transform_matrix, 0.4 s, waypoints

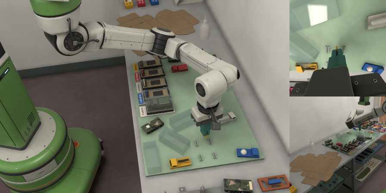R 787 -35 65, 0 0 -100, 84 55 0, 2. Base. Camera 802 -723 935, -22 67 -71, 97 23 -8
matrix: -0.549 0.836 0.000 0.787 0.836 0.549 0.003 -0.035 0.002 0.001 -1.000 0.065; gripper: 0.002
base: 0.000 0.000 0.000

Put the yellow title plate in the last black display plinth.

matrix: -0.556 0.831 0.003 0.730 0.831 0.556 0.005 0.034 0.003 0.005 -1.000 0.105; gripper: 0.000
